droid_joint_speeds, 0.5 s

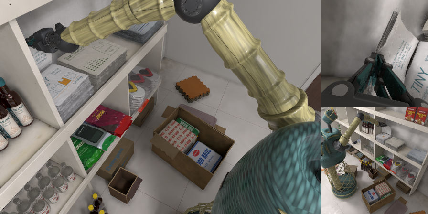R joints 132 -8 11 75 32 15 -123, 1098 -21 1263, 93 9 -35, -34 -5 -94, 1. Torso joints 708. Camera 273 349 1782, 31 -58 -76, -83 -55 8

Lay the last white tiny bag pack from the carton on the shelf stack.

[0.03, 0.06, 0.09, 0.30, -0.07, 0.23, 0.02, 1.00, -0.001]
